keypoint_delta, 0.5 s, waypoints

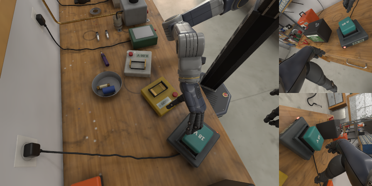R 137 471 144, -40 85 -35, 63 -2 -78, 90, tips 15 -8 124, 20 102 125, 4 92 125, -12 97 122, -27 98 105. L 452 455 178, 0 100 0, 49 0 87, 96, tips 15 12 123, 21 -106 124, 4 -106 125, -13 -107 122, -28 -104 102. Camera 627, -1 89 45, 100 1 0

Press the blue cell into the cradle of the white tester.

R500500500512500485488500515t500496499i495504498m503451451r503444444l506441455 L500500500500500500500500500
